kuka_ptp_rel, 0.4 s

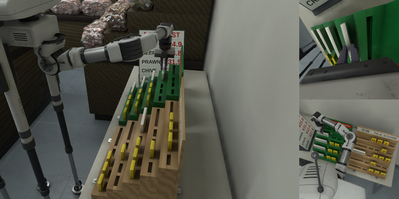R joints 8 104 -94 84 -76 87 -15, 718 328 222, 1 1 -100, 100 1 1, 11. Torso joints 685. Base. Camera 761 -900 783, -8 84 -54, 99 11 3

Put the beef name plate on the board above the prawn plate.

PTP_REL {A1 -0.09, A2 0.07, A3 -0.09, A4 -0.04, A5 -0.06, A6 0.02, A7 0.06}
GRIP(22.0)
